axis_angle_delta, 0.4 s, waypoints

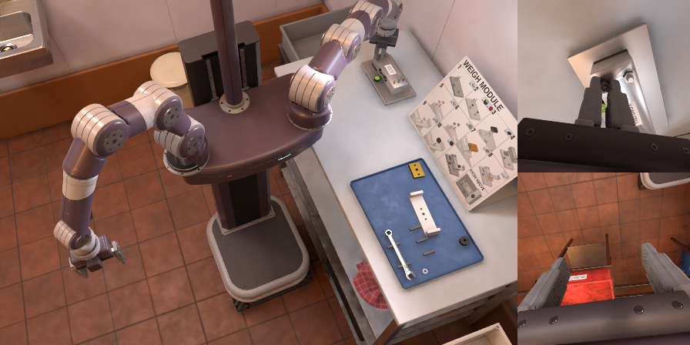R 237 -498 244, 0 0 -100, 0 100 0, 94. L -255 638 86, 0 -1 -100, 59 81 -1, 12. Base. Camera 824 -224 1496, -48 15 -87, 37 93 -4

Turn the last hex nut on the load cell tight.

right position: 0.0 0.0 0.0
left position: 0.0 0.0 -0.1; rotation: 0.00 -0.11 -0.99 1.1; gripper: 2.2
base: 0.0 0.0 0.0
